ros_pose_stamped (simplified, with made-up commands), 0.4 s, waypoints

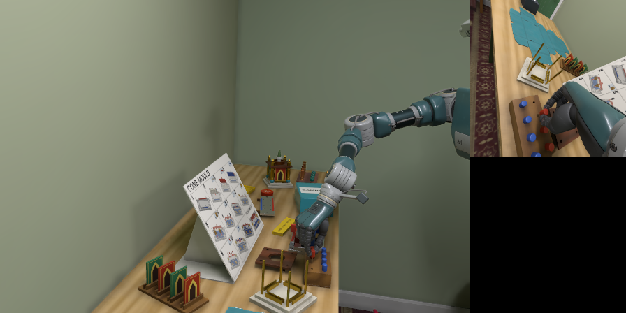R 607 191 80, 0 0 -100, 85 53 0, 3, tips 15 34 124, 16 58 125, 7 45 65, -10 41 58, -22 41 52. Base. Camera 878 1292 617, -4 -97 -24, -100 3 3
pose: {position: {x: 0.6068, y: 0.1913, z: 0.0799}, orientation: {x: 0.487, y: 0.874, z: 0.000, w: 0.001}}
gripper: {position: 0.0028}
thumb: {thumb_x: 0.0153, thumb_y: 0.0338, thumb_z: 0.1239}
index: {index_x: 0.0160, index_y: 0.0584, index_z: 0.1255}
middle: {middle_x: 0.0068, middle_y: 0.0448, middle_z: 0.0647}
ring: {ring_x: -0.0099, ring_y: 0.0414, ring_z: 0.0578}
little: {little_x: -0.0216, little_y: 0.0406, little_z: 0.0524}
base: {forward: 0.0000, left: 0.0000, turn_left: 0.000}

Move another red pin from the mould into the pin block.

pose: {position: {x: 0.6063, y: 0.1913, z: 0.0690}, orientation: {x: 0.487, y: 0.873, z: 0.000, w: 0.002}}
gripper: {position: 0.0001}
thumb: {thumb_x: 0.0160, thumb_y: 0.0400, thumb_z: 0.1223}
index: {index_x: 0.0165, index_y: 0.0526, index_z: 0.1228}
ring: {ring_x: -0.0104, ring_y: 0.0409, ring_z: 0.0585}
little: {little_x: -0.0209, little_y: 0.0397, little_z: 0.0528}
base: {forward: 0.0005, left: -0.0006, turn_left: -0.001}
